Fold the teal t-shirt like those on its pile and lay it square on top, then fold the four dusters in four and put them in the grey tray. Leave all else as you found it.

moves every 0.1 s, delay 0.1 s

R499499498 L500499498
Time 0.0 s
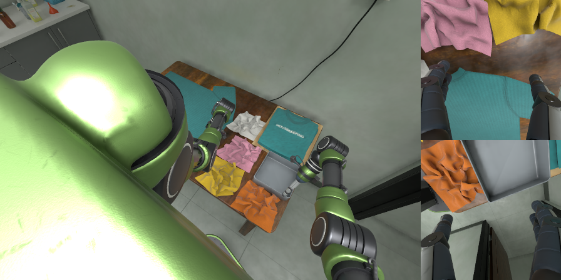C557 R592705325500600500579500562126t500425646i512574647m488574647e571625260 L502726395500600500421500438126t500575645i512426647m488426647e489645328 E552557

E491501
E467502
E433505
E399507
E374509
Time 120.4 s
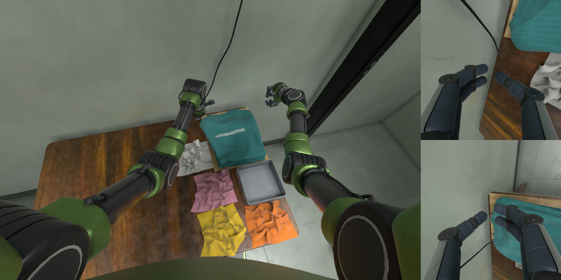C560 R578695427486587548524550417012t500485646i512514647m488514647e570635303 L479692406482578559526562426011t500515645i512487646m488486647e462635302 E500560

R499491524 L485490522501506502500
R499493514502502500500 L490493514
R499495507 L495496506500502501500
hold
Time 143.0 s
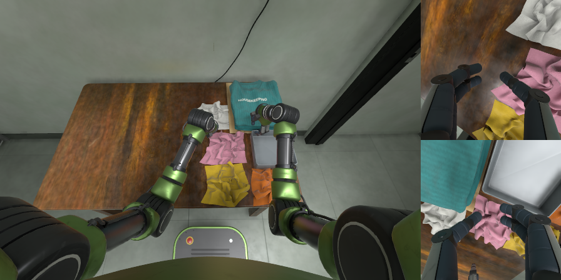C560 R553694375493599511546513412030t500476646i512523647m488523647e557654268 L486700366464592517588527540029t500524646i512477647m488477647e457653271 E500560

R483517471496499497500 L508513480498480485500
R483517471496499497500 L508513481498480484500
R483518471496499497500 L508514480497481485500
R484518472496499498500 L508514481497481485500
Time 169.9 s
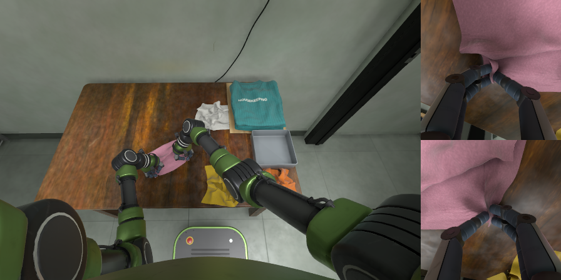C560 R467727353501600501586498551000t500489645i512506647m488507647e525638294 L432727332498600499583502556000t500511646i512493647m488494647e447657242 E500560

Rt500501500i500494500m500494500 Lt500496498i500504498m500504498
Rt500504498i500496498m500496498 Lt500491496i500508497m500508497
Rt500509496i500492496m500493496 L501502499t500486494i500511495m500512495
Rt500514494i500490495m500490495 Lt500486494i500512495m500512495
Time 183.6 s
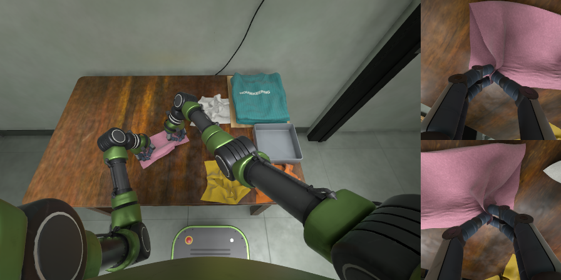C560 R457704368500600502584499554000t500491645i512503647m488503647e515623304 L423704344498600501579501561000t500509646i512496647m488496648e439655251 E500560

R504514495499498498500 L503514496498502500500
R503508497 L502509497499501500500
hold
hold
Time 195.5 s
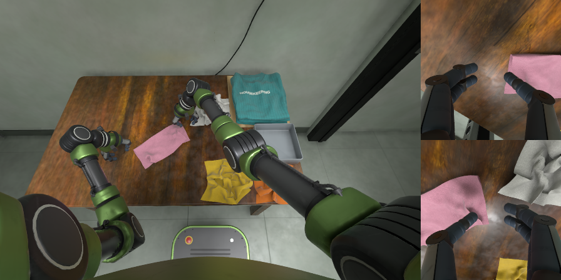C560 R466695385498599510592498538044t500469645i512530647m488530646e521622309 L396692343491599508580502560044t500531646i512470647m488470647e433654256 E500560

hold
hold
hold
B500500505
B500500518
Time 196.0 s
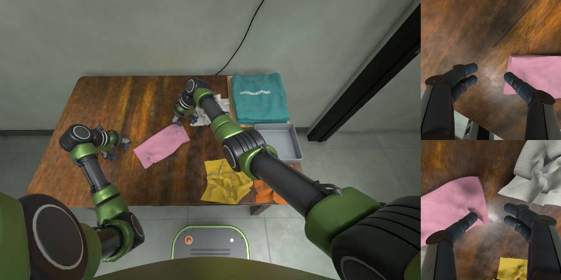C560 R466694385498599510592498538044t500469645i512530647m488530646e520621310 L395692343491599508580502560044t500531646i512470647m488470647e432654257 E500560

B500500536
B500500552
B500500561
R500499498 B500500563
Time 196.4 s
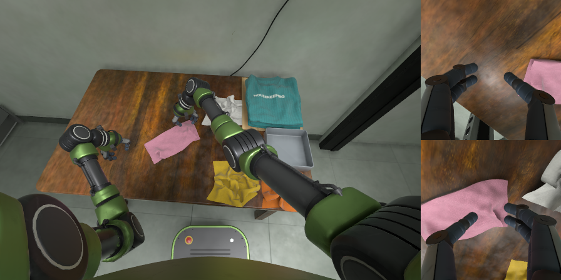C560 R461697388498599510590498544044t500469645i512530647m488530646e519624316 L393694342491599508576502565044t500531646i512470647m488470647e435657258 E500560

B500500557
B500500545
B500500527
hold
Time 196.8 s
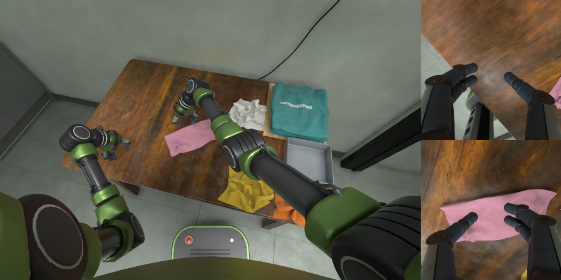C560 R469694386499599510592497539044t500469645i512530647m488530646e526621311 L399692343491599508579502561044t500531646i512470647m488470647e438654258 E500560

hold
hold
hold
L500499499
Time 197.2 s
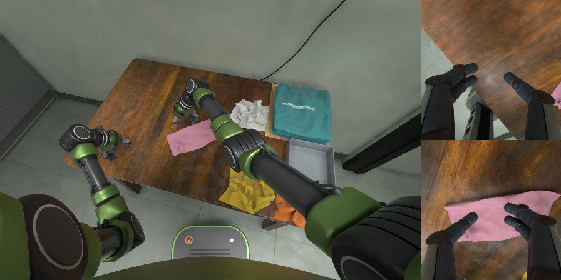C561 R469695385499599510593498537044t500469645i512530647m488530646e522622309 L398693343491599508580502560044t500531646i512470647m488470647e434655257 E500560

hold
hold
hold
R505501495499500500500t500497500i500503500m500503500
R509503491498500499500
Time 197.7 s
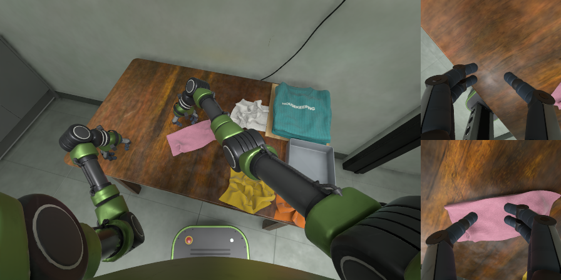C560 R471694386499599510592498538044t500469645i512530647m488530646e525621310 L400691344491599508580502560044t500531646i512470647m488470647e438654258 E500560

R514507485496500499500i500503500m500503500
R518510482495499498500
R519514481495499498500
R518517482495499498500
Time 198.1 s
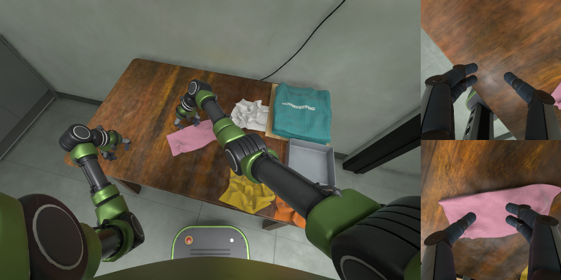C560 R475697382500600506592498538049t500466645i512533647m488533646e528625308 L400691344491599508580502560044t500531646i512470647m488470647e438654258 E500560

R515520485
R512521488497500499500
R508522492
R505522495
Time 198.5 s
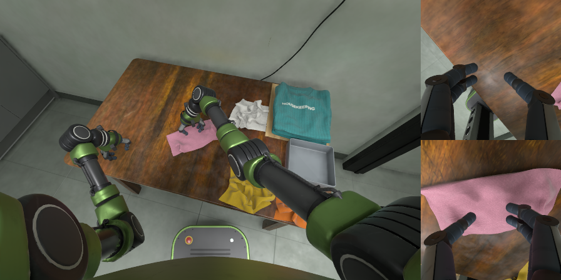C561 R477704376502600502592498538049t500466645i512533647m488533646e527629305 L398693343491599508580502560044t500531646i512470647m488470647e434655257 E500560

R503520497
R502516498
R501510499500500500500
hold
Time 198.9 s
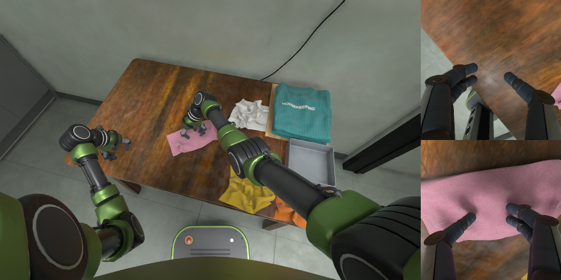C561 R478710376502600501592498538049t500466645i512533647m488533646e526627306 L398693343491599508580502560044t500531646i512470647m488470647e434655257 E500560

hold
hold
hold
R500501498t500503500i500496500m500496500
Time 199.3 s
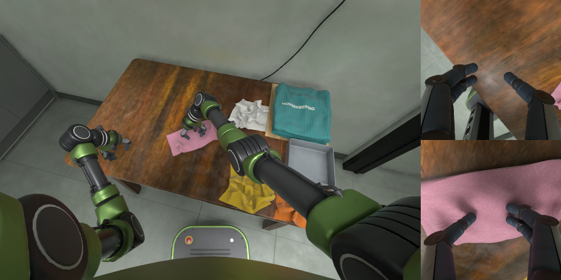C561 R478711376502600501592498538049t500467645i512533647m488533646e526626307 L398693344491599508580502560044t500531646i512470647m488470647e434655257 E500560

R499501497t500504500i500495500
R497501497m500495500
R497501497t500504500i500495500m500496500
R497501497t500504500i500495500m500496500
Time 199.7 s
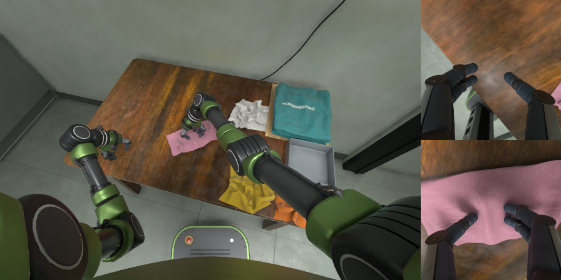C561 R477711376501600501592498538041t500470645i512528647m488528646e525626307 L398693344491599508580502560044t500531646i512470647m488470647e434655257 E500560

R497500497t500503501i500495500m500496500
R497500497t500503501i500495500m500496500
R497500497t500503501i500495500m500496500
R497501497t500504500i500495500m500496500
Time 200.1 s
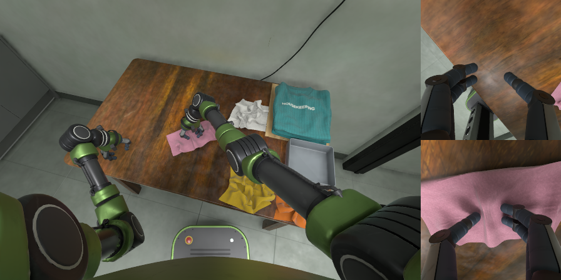C561 R476711375502600501592498538031t500475645i512523647m488524646e525625307 L398693344491599508580502560044t500531646i512470647m488470647e434655257 E500560

R497501497t500504500i500495500m500496500
R497501497t500504500i500495500m500496500
R497501497t500504501i500495500m500496501
R497501496t500503501i500495500m500496501
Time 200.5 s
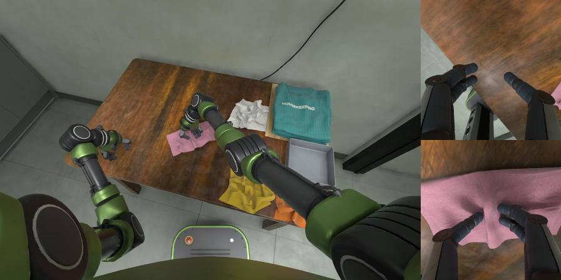C561 R474711375502600501592498538021t500480645i512518647m488519646e524625307 L398693344491599508580502560044t500531646i512470647m488470647e434655257 E500560

R497501496t500504501i500495500m500495500
R497501496t500504501i500495500m500494500
R497501496t500504501i500495500m500494500
R497501497t500505500i500494500m500494500
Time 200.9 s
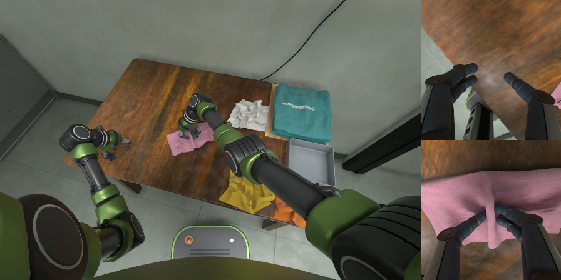C561 R473711374502600501592498538012t500485645i512513647m488515647e524625307 L398693344491599508580502560044t500531646i512470647m488470647e434655257 E500560

R497501497t500505500i500494500m500494500
Rt500505500i500494500m500494500
Rt500505500i500494499m500493499
Rt500505500i500493499m500493499
